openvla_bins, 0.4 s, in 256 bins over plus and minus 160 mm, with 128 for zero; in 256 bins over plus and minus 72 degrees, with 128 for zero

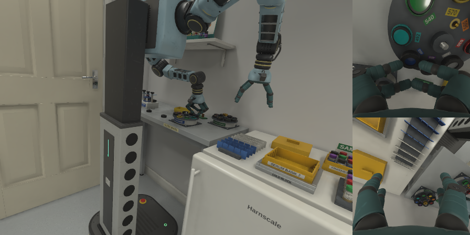R 326 -71 739, -7 91 41, -96 -18 24, 112, tips 19 -66 131, 19 66 131, -19 66 131, -19 -66 131. L 126 -17 1047, 5 89 45, -80 -23 55, 25, tips 19 20 108, 19 -21 109, -19 -7 103, -19 7 104. Base. Camera 1130, 11 -96 -25

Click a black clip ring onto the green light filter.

128 128 128 128 128 128 255 128 128 128 128 128 128 128 128 128 128 128 128 89 103 136 126 148 133 76 128 130 129 128 126 129 128 115 132 128 140 131 128 128 128
